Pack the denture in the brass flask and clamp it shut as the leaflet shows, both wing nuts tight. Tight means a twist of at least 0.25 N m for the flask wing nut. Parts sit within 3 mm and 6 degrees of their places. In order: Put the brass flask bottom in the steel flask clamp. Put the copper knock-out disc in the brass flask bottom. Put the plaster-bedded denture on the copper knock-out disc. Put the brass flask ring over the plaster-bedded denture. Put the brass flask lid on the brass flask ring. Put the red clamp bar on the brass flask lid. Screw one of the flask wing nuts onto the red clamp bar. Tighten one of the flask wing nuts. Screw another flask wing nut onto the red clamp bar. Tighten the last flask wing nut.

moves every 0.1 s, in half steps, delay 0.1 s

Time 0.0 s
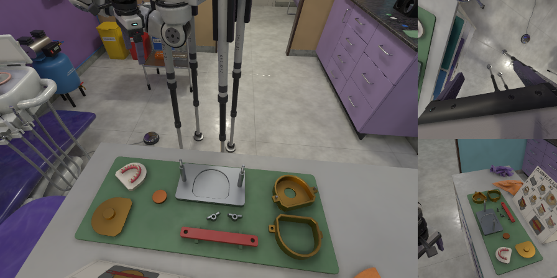C548 R435584421492600502444494583110e379553481

hold
B500502500
B501508500
B503516500
B505524500
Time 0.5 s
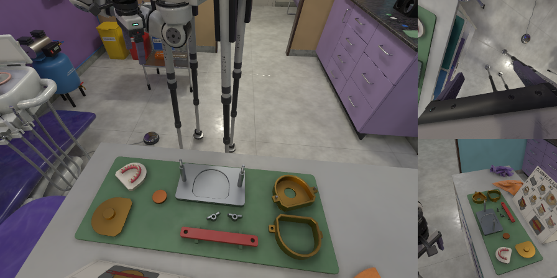C548 R436584421492600501444494583110e380553481

B506531500
B507536500
B507539500
B508540500
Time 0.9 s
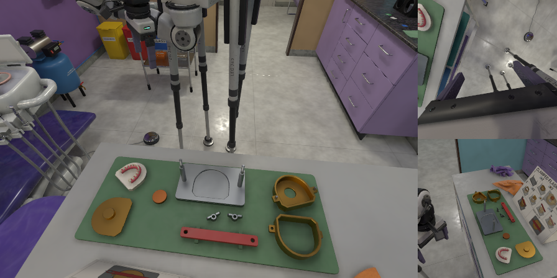C548 R447584413492600501444494583110e390553474

B508540500
B507538500
B506535500
B505530500
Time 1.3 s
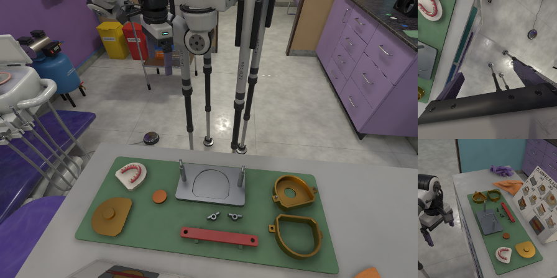C548 R461584403491600502444494583110e403553464

B505523500
B503515500
B502507500
hold
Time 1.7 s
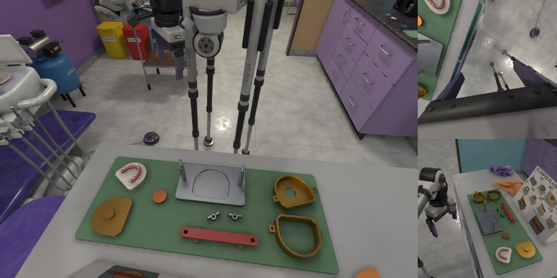C548 R468584398491600502444494583110e412553458

hold
hold
hold
R517506485498496501500e508476489
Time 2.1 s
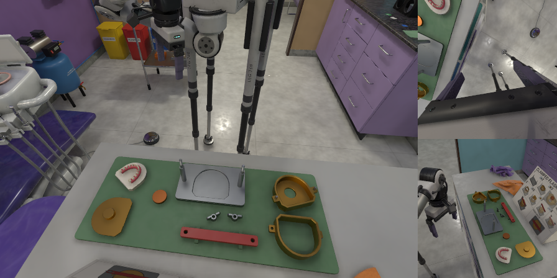C548 R468584398492600502444494583110e412553458

R536512469497490504500e512462465
R558520450495484507500e514458429
R571524436492478506500e520460404
R580526430492476506500e528458393
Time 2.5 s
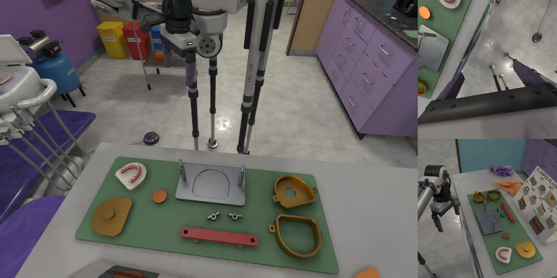C548 R476587390488599498438494578110e414547450

R581528429492476506500e531474380
R583528428489476505500e532506364
R583528428489476505500e538518364
R585530428489474505500
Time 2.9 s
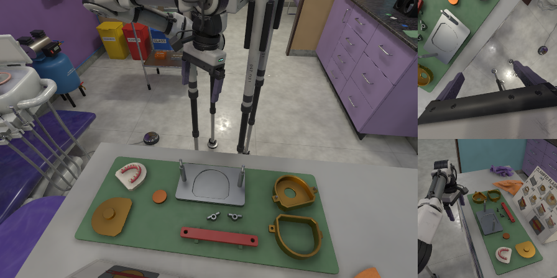C548 R493593376485598490425495566110e420542425

R585530428489474505500e555514384
R585530428488474503500e558528390
R583532428488474503500
R583532428487474504500
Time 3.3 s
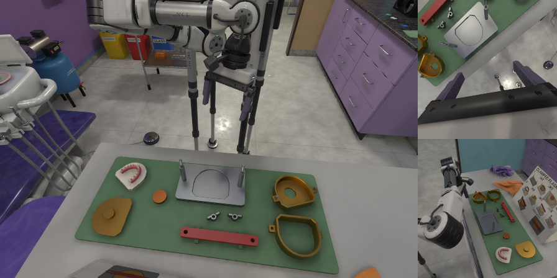C548 R510599361484597481415496552110e431546400

R583532428487472504500
R585534428486472503500e566510435
R585534428485470501500e560534435
R584536430485470501500e560554435
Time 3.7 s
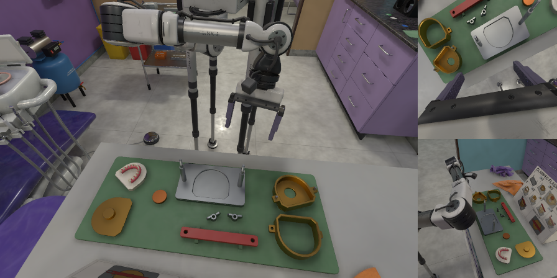C548 R527606346486594469406497535110e445548384

R584540430486468503500
R582540431485466501500
R579542435484466499500
R572544443484466499500e538530473
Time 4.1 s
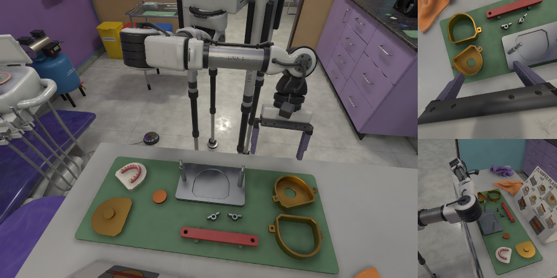C548 R544614332493590458401499513110e458557373

R565546451483464497500e528528480
R548546466483464497500
R532546478485466496500
R517538489488474497500
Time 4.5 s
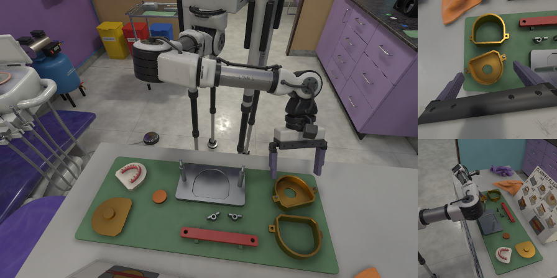C548 R556623324506585448401500488110e464563368

R509526496492482497500
R504514500496490497500
hold
hold
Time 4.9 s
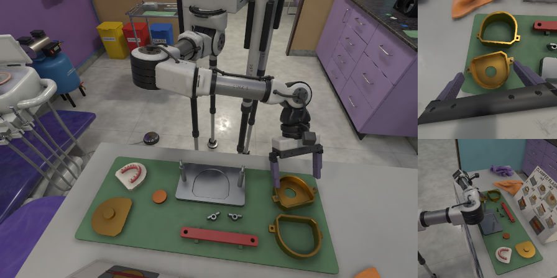C548 R558628323514582445403501477110e461568368

hold
R497516499
R496534500
R496544500
R498544501
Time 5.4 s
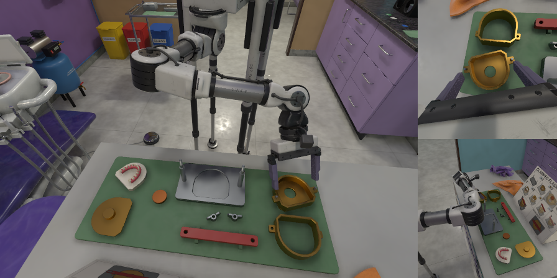C548 R557631323514582445403501477110e461570368

R498540501
R500534500
R500520500
hold
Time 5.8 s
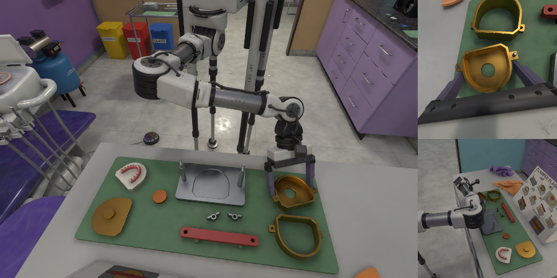C548 R557639323514582445403501477110e461574367

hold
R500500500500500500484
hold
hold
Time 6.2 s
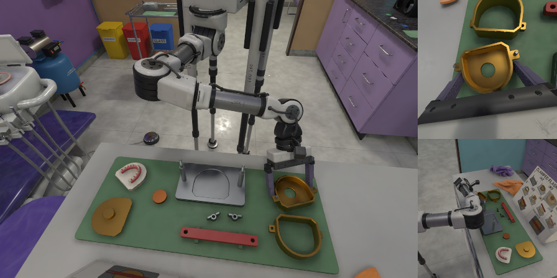C548 R557640323514582445403501477108e461575367

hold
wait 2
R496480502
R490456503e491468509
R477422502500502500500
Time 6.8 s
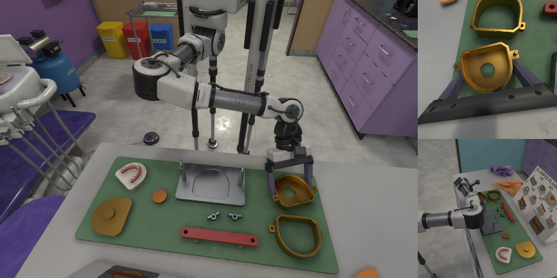C548 R556639323514583446403501477104e461575367

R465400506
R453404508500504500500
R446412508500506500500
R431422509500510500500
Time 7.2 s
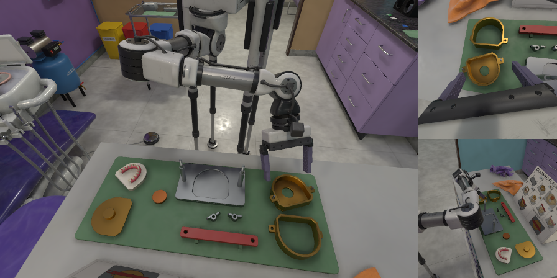C548 R549620324513582445402501479100e454564372

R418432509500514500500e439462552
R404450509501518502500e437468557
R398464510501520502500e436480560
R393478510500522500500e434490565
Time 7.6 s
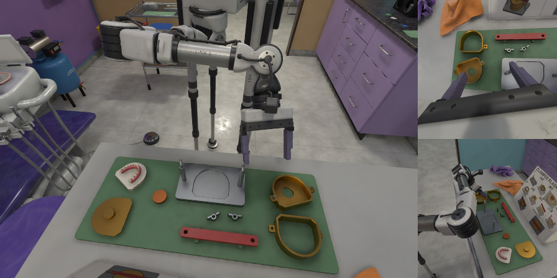C548 R531607326507582444401501489094e442557383

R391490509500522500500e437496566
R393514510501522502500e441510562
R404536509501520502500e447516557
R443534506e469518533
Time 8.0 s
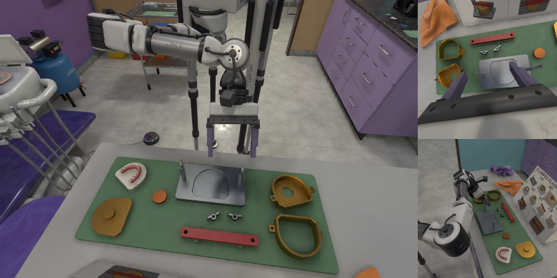C548 R509607329498582443400501504094e429556396

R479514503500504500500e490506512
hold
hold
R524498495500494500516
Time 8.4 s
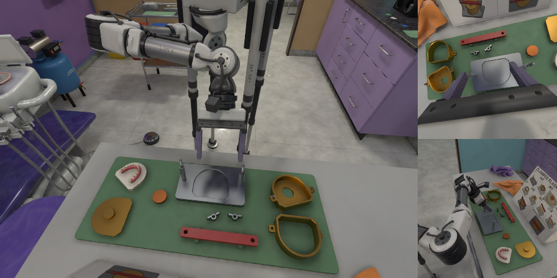C548 R504610329496582443400501508094e425558401

R555494489500488500500
R586492485500482500500
R606494484500478500500
R616500482500476500500e571496430
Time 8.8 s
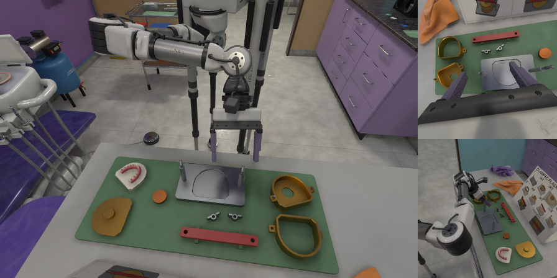C548 R517609327501582443400501499099e430558394

R618506483500476500500e576498432
R617520485500478500500e577508434
R610536489499480498500e575522439
R595560494499484498500e564532449
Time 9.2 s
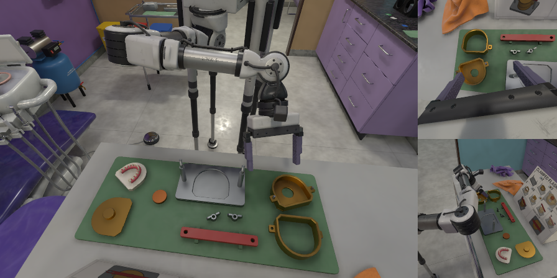C548 R541612323510583445402500482110e446558380

R575574499499490498500e555540458
R550570502e539536470
R529556504500498500500
R511530504
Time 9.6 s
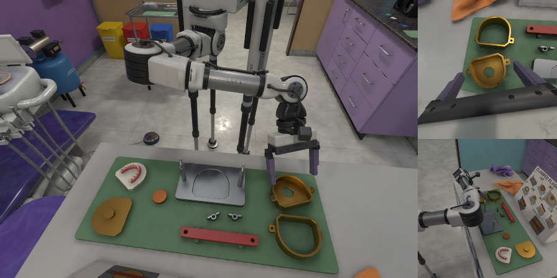C548 R555625323514583445403501477110e458565370

hold
hold
hold
R499518498
R496536497
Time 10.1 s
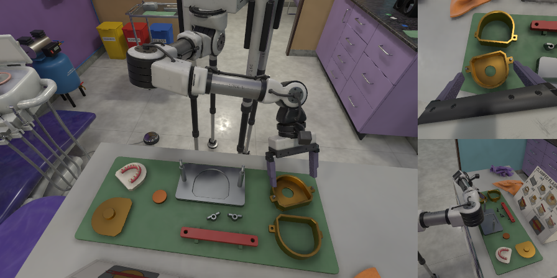C548 R555628323514583445403501476110e459567369

R497546499
R498544501
R501540502
R500534500
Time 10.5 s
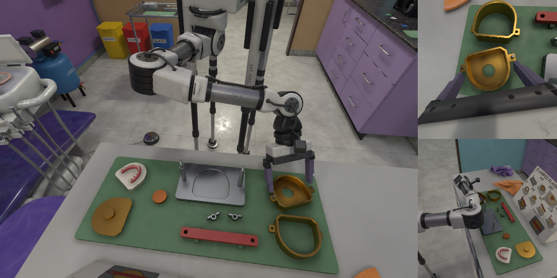C548 R555636323514583446403501476110e459572369

R500522500
hold
hold
R500500500500500500484
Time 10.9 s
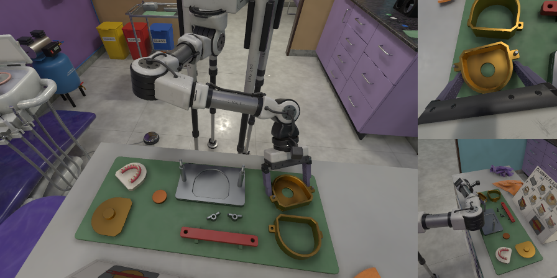C548 R555640323514583445403501476110e459575368

hold
hold
hold
hold
hold
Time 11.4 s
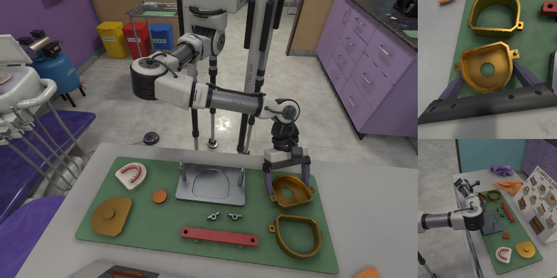C548 R555640323514583445403501476104e459575368

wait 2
R495478504
R489456510e491470509
R478426519e472450520
R467408534
R457400541
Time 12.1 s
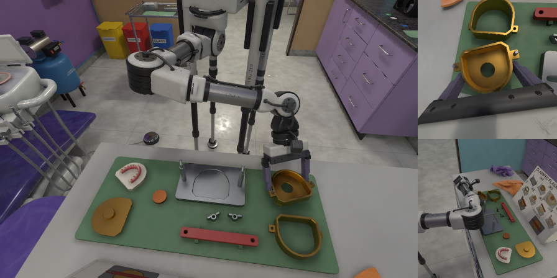C548 R553634325514583446403501476104e457570370

R449404538498502501500
R439412530500506500500
R426422522499512498500
R410436511497516499500e436468565
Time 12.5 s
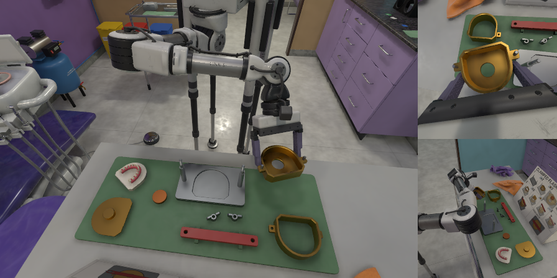C548 R543615333513583446402501478104e446560379

R398450501498522501500e437476566
R392466493498526501500e438488565
R391484486498526501500e444500563
R394510483498526501500e447512557
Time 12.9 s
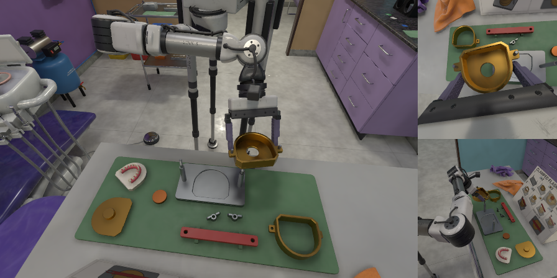C548 R523605334505583445400501492104e433555392

R401534484498524501500e455522549
R423564488498518501500e465534533
R447584492498512501500e476540519
R472596498500508500500e486546503
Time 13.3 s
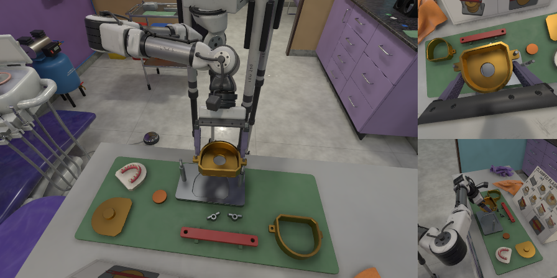C548 R503612330496583444400500508104e424560402

R487592500e491546495
R495572503e497538493
R499548503e499528494
R502522504e497512499
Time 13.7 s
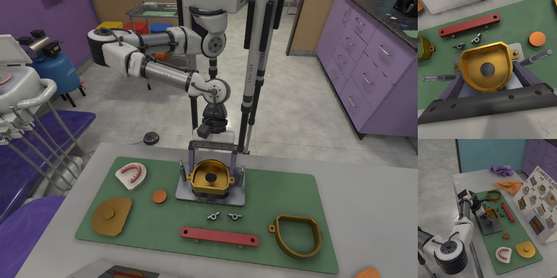C548 R499631330494583445401500512104e422569401

R501508502
hold
hold
hold
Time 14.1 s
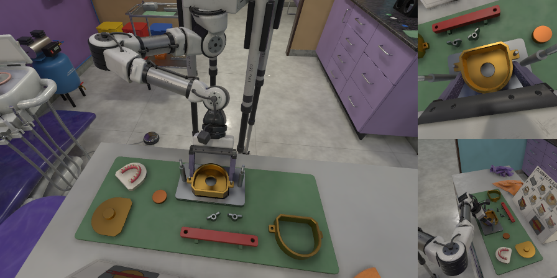C548 R499635330494583445401501512104e422571401

hold
R501496502497500499500
R503500501
R504504503
R504506503
R502506504497500499500
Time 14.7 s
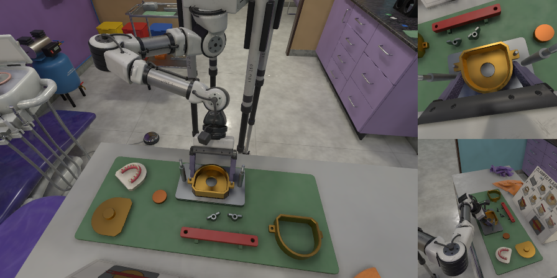C548 R499636330494583444401501512104e422572401

R501506502
R499506503498500501500
R500504500
hold
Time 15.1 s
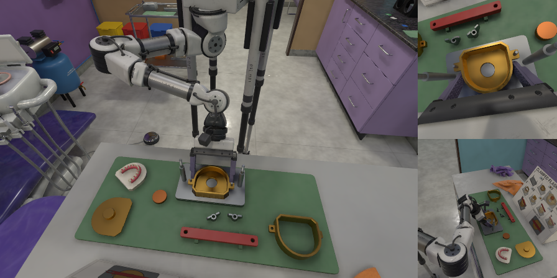C548 R500638330494582444401501512104e422574400

hold
R500496500
hold
hold
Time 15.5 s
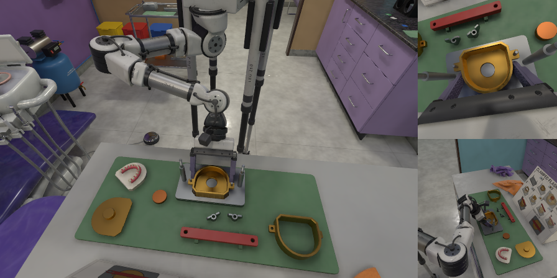C548 R500638330494582444401501512104e422573400

hold
R500500500498500501514
hold
hold
R500500500500500500500
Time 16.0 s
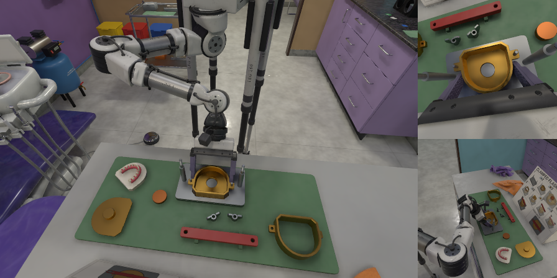C548 R500638330494582443401501512104e422574400

hold
hold
R500494504
R501476515
R501450515
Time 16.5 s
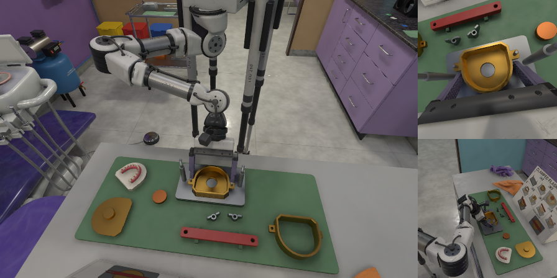C548 R500638330494582443401501512110e422573400

R500420500
R497402484502498499500
R490394474
R474406468500496500460
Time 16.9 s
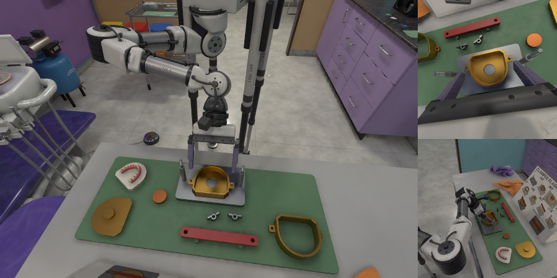C548 R499623331494582444401501511110e422566403

R445436464500492500460
R418476464500488500460
R404516467502486499500e462530563
R402542472500486500463e464542562
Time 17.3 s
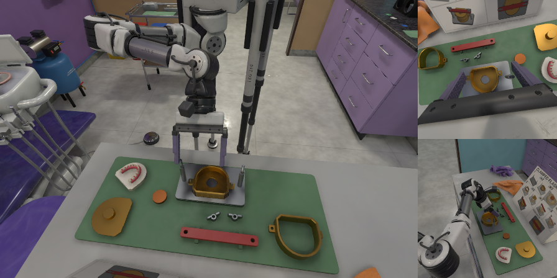C548 R489609324498583444400501506094e418562411

R405556475500486500500e469548555
R413564480500486500500
R422574482500486500500
R440576487500488500500
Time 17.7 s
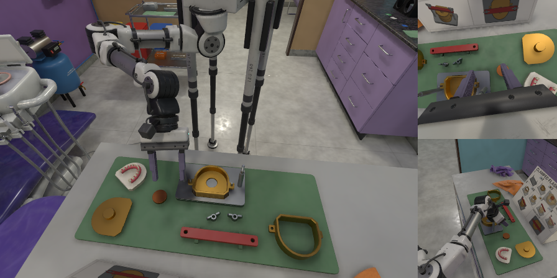C548 R470620319504583444400501496057e412572422

R466566494
R489546501500496500500
R499522503
R500506500
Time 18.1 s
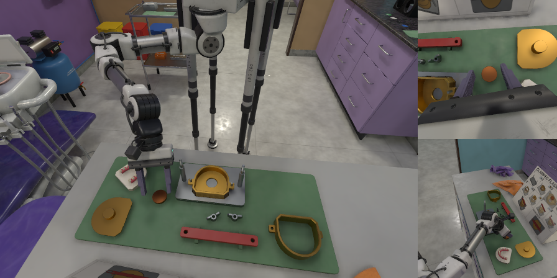C548 R462633317507583444401502489057e410581427

hold
hold
R502514499
R502528499
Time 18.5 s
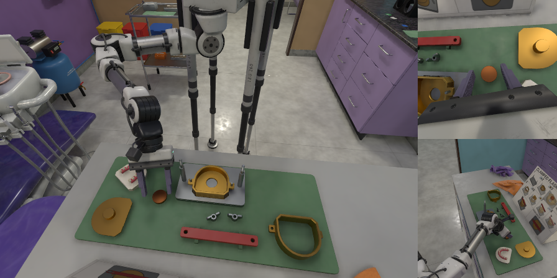C548 R462634317507583444401502489057e410582427

R502534499
R500528500e498508496
R501518502
hold
